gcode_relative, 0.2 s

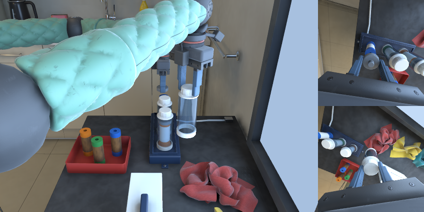R 887 -21 1104, 0 0 -100, 60 -80 0, 41. L 849 281 971, -1 0 -100, -9 -100 0, 46. Camera 743 -679 1416, 8 87 -48, 100 -9 0

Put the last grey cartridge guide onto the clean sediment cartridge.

T1 G91 G1 X0.0 Y-0.1 Z0.0 A0.0 B0.0 C0.0 S30.9
T2 G91 G1 X5.7 Y2.2 Z1.5 A0.0 B0.0 C0.0 S35.6
